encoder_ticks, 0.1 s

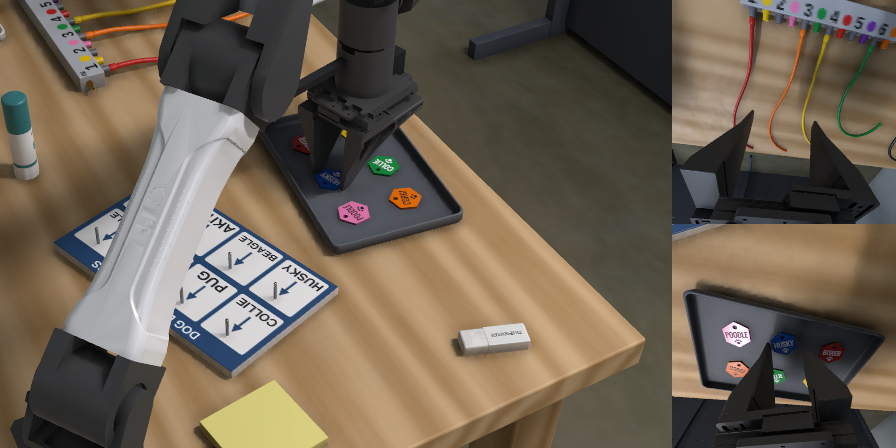R joints 33 50 56 73 90 14, 417 -55 836, 0 0 -100, -32 95 0, 35. L joints 1 28 73 83 90 0, 397 295 928, -7 1 -100, 2 100 1, 75. Camera -58 -820 1571, 40 63 -67, 86 -50 4
2424,2620,2690,2880,3073,2213,35,2060,2372,2876,2989,3077,2048,75

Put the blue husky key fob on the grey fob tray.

2424,2621,2674,2899,3073,2213,44,2060,2372,2876,2989,3077,2048,75
